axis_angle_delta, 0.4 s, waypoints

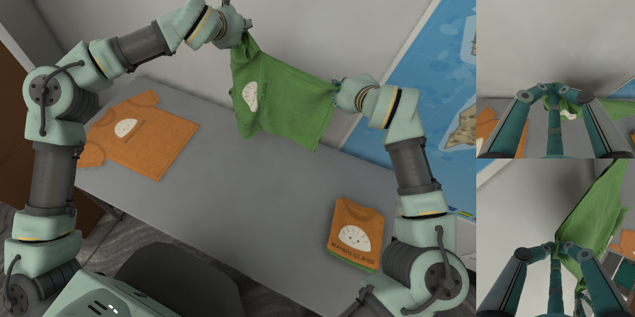R 744 -162 445, 76 38 -53, -56 80 -22, 1, tips 0 -8 147, 7 5 148, -8 5 147. L 742 135 520, 87 0 -50, 25 -87 43, 0, tips 0 7 148, 7 -6 148, -6 -6 148. Base. Camera 160 -128 888, 49 21 -85, 43 -90 3

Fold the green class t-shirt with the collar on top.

right position: 0.1 0.1 -0.1; gripper: 3.0; thumb: 0.0 2.5 -1.7; index: -3.1 -1.9 -2.7; middle: 2.9 -1.7 -2.5
left position: 0.0 0.0 0.0; rotation: -0.87 -0.44 0.19 0.1; gripper: 3.5; thumb: 0.0 -2.7 -1.8; index: -3.0 2.0 -2.7; middle: 3.1 2.1 -2.8
base: 0.0 0.0 0.0
